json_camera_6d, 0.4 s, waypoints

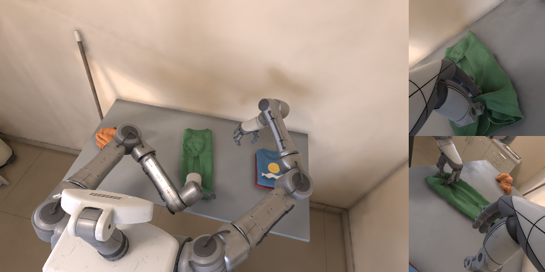R 201 29 1201, -1 62 79, -100 2 -3, 53, tips 13 16 134, 25 85 135, 7 86 135, -11 86 132. L -35 251 1183, -1 59 81, 0 81 -59, 0, tips 18 -47 131, 24 -62 135, 6 -62 134, -11 -60 132. Base. Camera 1104, 1 -62 -79
{"right": {"position": [0.201, 0.029, 1.201], "rotation": [0.039, 0.786, -0.617, -0.999, 0.024, -0.032], "gripper": 0.053, "thumb": [0.013, 0.016, 0.134], "index": [0.025, 0.085, 0.135], "middle": [0.007, 0.086, 0.135], "ring": [-0.011, 0.086, 0.132]}, "left": {"position": [-0.035, 0.251, 1.183], "rotation": [1.000, 0.007, 0.010, 0.000, 0.810, -0.587], "gripper": 0.000, "thumb": [0.018, -0.047, 0.131], "index": [0.024, -0.062, 0.135], "middle": [0.006, -0.062, 0.134], "ring": [-0.011, -0.060, 0.132]}, "base": [0.000, 0.000, 0.000]}

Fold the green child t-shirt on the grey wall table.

{"right": {"position": [0.201, 0.029, 1.202], "rotation": [0.039, 0.786, -0.617, -0.999, 0.023, -0.033], "gripper": 0.053, "thumb": [0.013, 0.017, 0.134], "index": [0.025, 0.085, 0.135], "middle": [0.007, 0.085, 0.135], "ring": [-0.011, 0.085, 0.132]}, "left": {"position": [-0.036, 0.249, 1.188], "rotation": [1.000, 0.006, 0.012, 0.002, 0.808, -0.589], "gripper": 0.000, "thumb": [0.020, -0.072, 0.118], "index": [0.022, -0.044, 0.127], "middle": [0.006, -0.052, 0.130], "ring": [-0.011, -0.057, 0.132]}, "base": [0.000, 0.000, 0.000]}
